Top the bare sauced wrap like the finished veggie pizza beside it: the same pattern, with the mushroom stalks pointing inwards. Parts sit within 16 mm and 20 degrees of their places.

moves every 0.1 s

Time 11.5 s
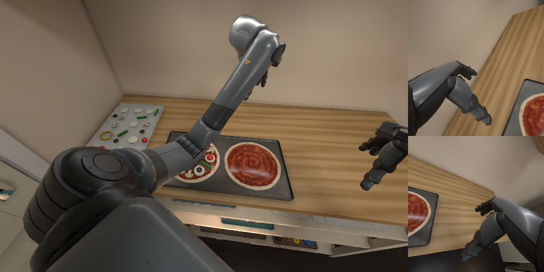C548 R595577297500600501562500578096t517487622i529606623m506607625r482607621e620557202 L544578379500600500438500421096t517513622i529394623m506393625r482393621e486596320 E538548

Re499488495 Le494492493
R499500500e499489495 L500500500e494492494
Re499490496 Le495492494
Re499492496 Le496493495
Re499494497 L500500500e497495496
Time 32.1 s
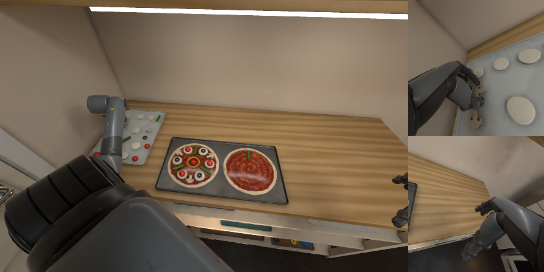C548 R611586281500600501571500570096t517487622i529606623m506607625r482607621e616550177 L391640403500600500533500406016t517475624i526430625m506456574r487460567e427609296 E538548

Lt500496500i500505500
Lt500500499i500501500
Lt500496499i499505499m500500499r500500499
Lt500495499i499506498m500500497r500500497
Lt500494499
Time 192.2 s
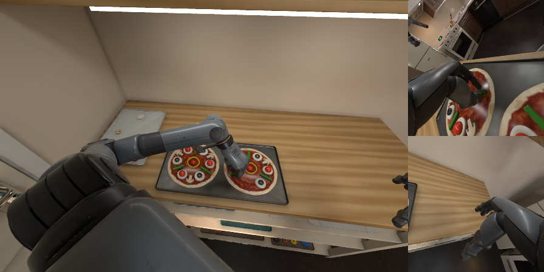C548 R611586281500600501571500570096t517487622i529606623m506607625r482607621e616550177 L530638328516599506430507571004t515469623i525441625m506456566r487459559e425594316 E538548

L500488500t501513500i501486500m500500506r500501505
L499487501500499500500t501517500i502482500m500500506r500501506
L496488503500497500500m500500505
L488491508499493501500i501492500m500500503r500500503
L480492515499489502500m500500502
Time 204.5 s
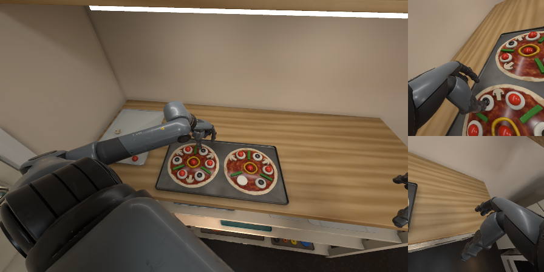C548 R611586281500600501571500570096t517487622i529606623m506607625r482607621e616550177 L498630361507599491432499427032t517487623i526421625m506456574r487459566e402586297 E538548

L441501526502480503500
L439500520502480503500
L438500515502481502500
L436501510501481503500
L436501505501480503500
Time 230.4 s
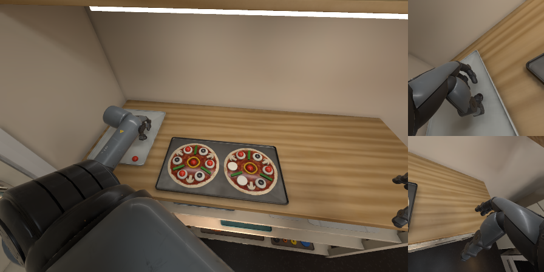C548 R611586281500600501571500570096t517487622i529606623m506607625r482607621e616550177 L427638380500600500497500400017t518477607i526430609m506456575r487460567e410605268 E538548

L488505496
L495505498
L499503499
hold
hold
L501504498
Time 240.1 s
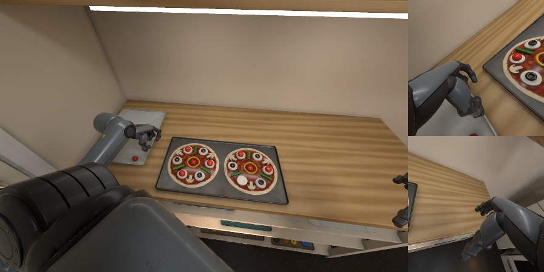C548 R611586281500600501571500570096t517487622i529606623m506607625r482607621e616550177 L439635360515598490466496406021t517479607i526428609m506456575r487460567e404599255 E538548

L462504479499490499500
L470505481499492499500
L478506485499494499500
L485506489499496499500
L492506494499498500500
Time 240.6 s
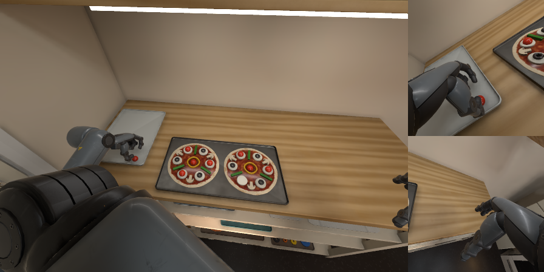C548 R611586281500600501571500570096t517487622i529606623m506607625r482607621e616550177 L424638351519598491479495402021t517479607i526428609m506456575r487460567e406597242 E538548

L497505498500499500500
L500503500500499500500
hold
hold
hold
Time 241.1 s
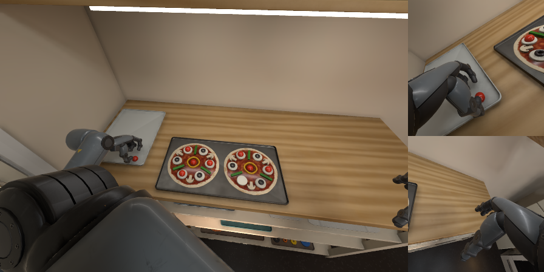C548 R611586281500600501571500570096t517487622i529606623m506607625r482607621e616550177 L423639350519598491480495402021t517479607i526428609m506456575r487460567e406597241 E538548

L500505499
L501509497
L501509498
L501506500
L501503503
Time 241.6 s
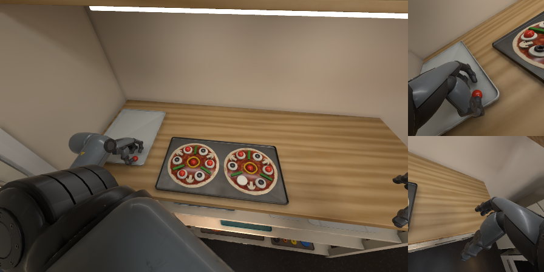C548 R611586281500600501571500570096t517487622i529606623m506607625r482607621e616550177 L423643350519598491480495402021t517479607i526428609m506456575r487460567e407597241 E538548

L502502505
L503501507
L504501508
L505500509
L505500510
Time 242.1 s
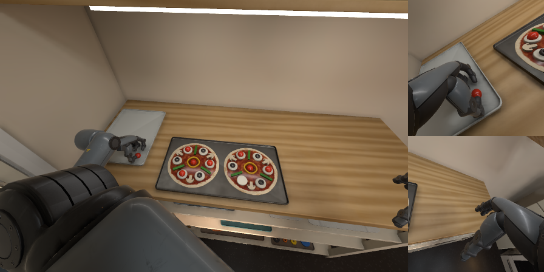C548 R611586281500600501571500570096t517487622i529606623m506607625r482607621e616550177 L425643354519598491480495402021t517479607i526428609m506456575r487460567e407599244 E538548

L505500511
L505500511
hold
L501499501
L499496498
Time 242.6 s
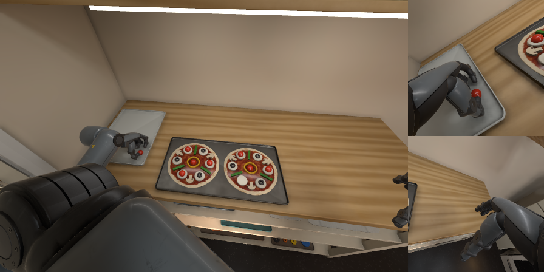C548 R611586281500600501571500570096t517487622i529606623m506607625r482607621e616550177 L427643357519598491480495402021t517479607i526428609m506456575r487460567e407600248 E538548

L498493496
L498492496
L498493497
L499494497
L500496498
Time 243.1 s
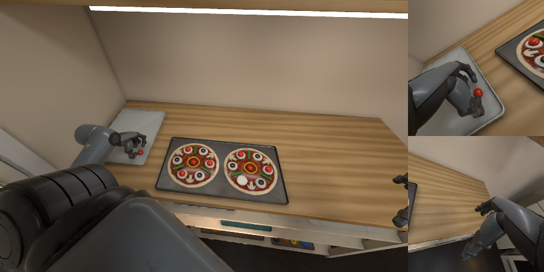C548 R611586281500600501571500570096t517487622i529606623m506607625r482607621e616550177 L426639355519598491480495402021t517479607i526428609m506456575r487460567e406599247 E538548

hold
hold
hold
L499507501
L498515502500501500500
L499515501
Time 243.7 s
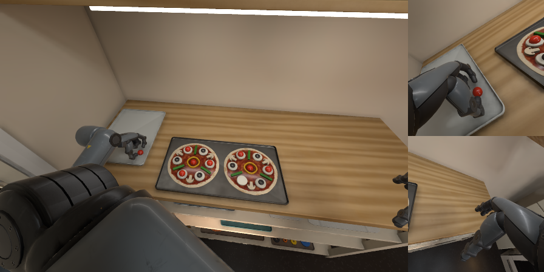C548 R611586281500600501571500570096t517487622i529606623m506607625r482607621e616550177 L426642356519598491480495402021t517479607i526428609m506456575r487460567e406599247 E538548

L500511500
L500506500
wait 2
Li500499501
Lt500497500i500502501
Lt500495500i499504501
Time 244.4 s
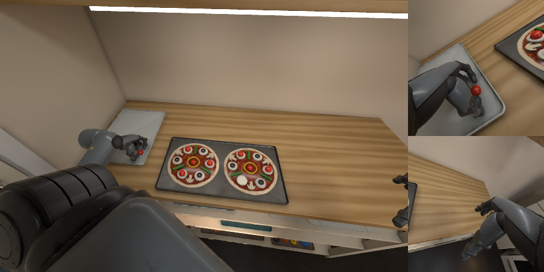C548 R611586281500600501571500570096t517487622i529606623m506607625r482607621e616550177 L426645356519598492480496402020t517479607i526429608m506456575r487460567e407600247 E538548

L499502499
Li499504501
Lt500498500i499504501
Li499504501
Lt500498500i500504500
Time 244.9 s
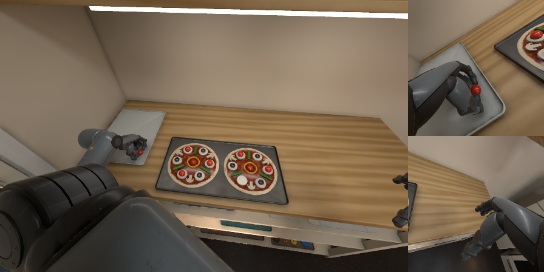C548 R611586281500600501571500570096t517487622i529606623m506607625r482607621e616550177 L426645356519598492480496402012t517474608i526435609m506456575r487460567e407600247 E538548

L500502499t500501500i500500501
Lt500499499i500501499m500500499r500500499
Lm500500497r500500497
Lt501498500i500502500
Li500502500m500500497r500500497
Lt500499500m500500497r500500498
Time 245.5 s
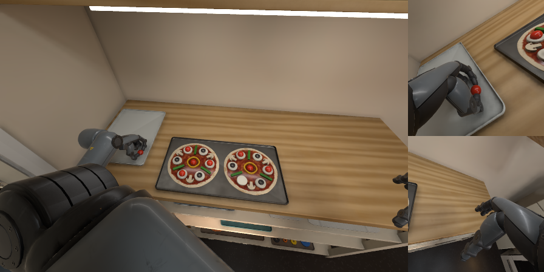C548 R611586281500600501571500570096t517487622i529606623m506607625r482607621e616550177 L426645356519598492480495402010t517473607i525436608m506456571r487460563e407600247 E538548

L500501499t500498500r500499498
L500498499i500503500m500500498
L500495499
L500491500
L501489501
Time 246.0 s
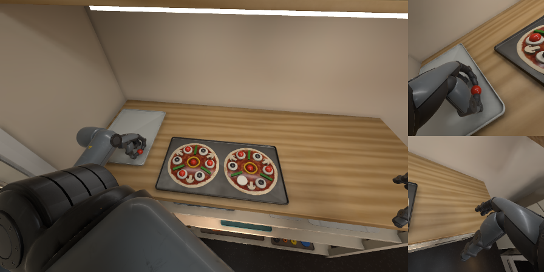C548 R611586281500600501571500570096t517487622i529606623m506607625r482607621e616550177 L426642356519598491480495402010t517473608i525437609m506456569r487459562e406599247 E538548

L505487503500502500500
L512486505500504500500
L523488509500506500500
L534490512500508500500
L543492515500509500500
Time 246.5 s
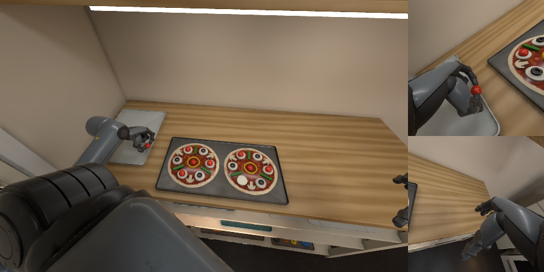C548 R611586281500600501571500570096t517487622i529606623m506607625r482607621e616550177 L438636360518598489469495405010t517473608i525437609m506456569r487459562e405599254 E538548

L550495515500511500500
L556497513500512500500
L561498510500513499500
L562499505500513499500e514510532
L563499500501513500500
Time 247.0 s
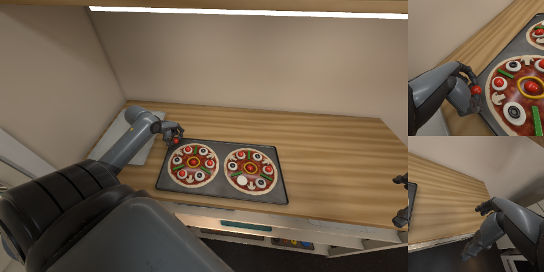C548 R611586281500600501571500570096t517487622i529606623m506607625r482607621e616550177 L470635365515598485448495415010t517473608i525437609m506456569r487459562e408604272 E538548

L562499494501513500500
L561499488500513499500
L559499482500513499500
L558500476500513499500
L555499470500513499500
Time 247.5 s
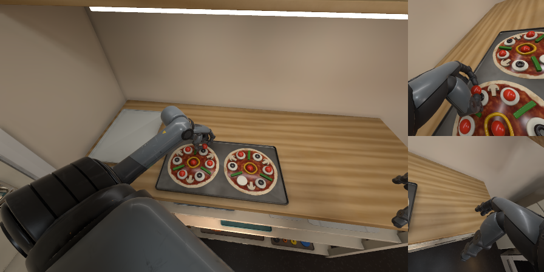C548 R611586281500600501571500570096t517487622i529606623m506607625r482607621e616550177 L502635356511598482429495430010t517473608i525437609m506456569r487459562e417608285 E538548

L552499465500513499500
L548499461500513500500
L544499459500512500500
L538500459500511499500
L533502461500511499500
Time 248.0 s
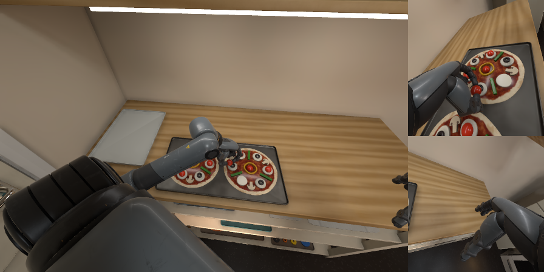C548 R611586281500600501571500570096t517487622i529606623m506607625r482607621e616550177 L526635334506598480415495448010t517473608i525437609m506456569r487459562e426611290 E538548

L526503466500509499500e513508499
L520504472500507499500e511507497
L515505478500506500500
L511505484500505500500
L505506491
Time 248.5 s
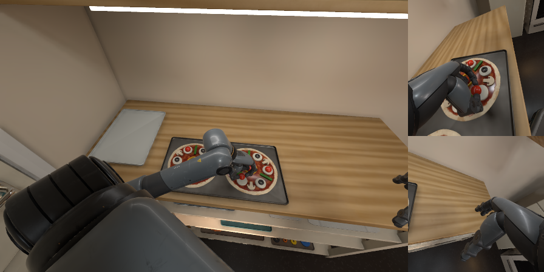C548 R611586281500600501571500570096t517487622i529606623m506607625r482607621e616550177 L535638322504598480409495459010t517473608i525437609m506456569r487459562e431614290 E538548

L502505497499501499500
L500503500
hold
hold
L501505500
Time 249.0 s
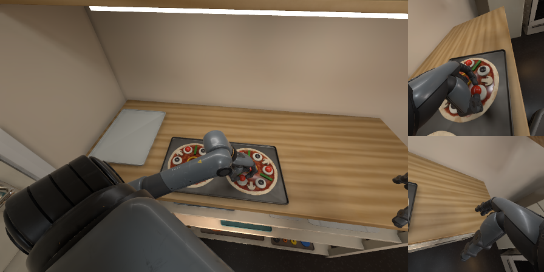C548 R611586281500600501571500570096t517487622i529606623m506607625r482607621e616550177 L535639321505598479409496459010t517473608i525437609m506456569r487459562e431614289 E538548

L502510499
L501510499501501500500
L500507500
L500504500500500500500
Lt500498499i500503498
hold
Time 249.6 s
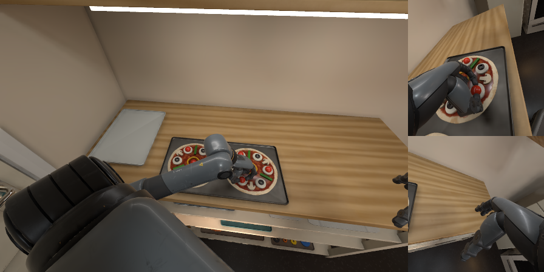C548 R611586281500600501571500570096t517487622i529606623m506607625r482607621e616550177 L536643321504598480409496460010t517473608i525437609m506456569r487459562e431614289 E538548

hold
L500500500t500499500i500502500
Lt500501500i500500501
L500499500i500499500
L500498500t500502500i500498500
L500496500t500503501i500497500
L500494500t500504500i500496500
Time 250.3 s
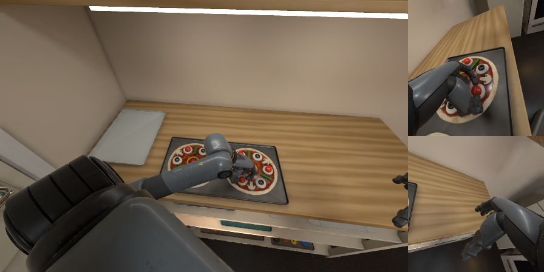C548 R611586281500600501571500570096t517487622i529606623m506607625r482607621e616550177 L536642321504598480409496460013t517475608i526435609m506456569r487459562e431614289 E538548

L500490500t500508501i501491500m500500503r500501502
L499486500t501508500i501488500m500500504r500501504
L497476503t501507500i501491500m500500505
L495466507r500500503
L492461512
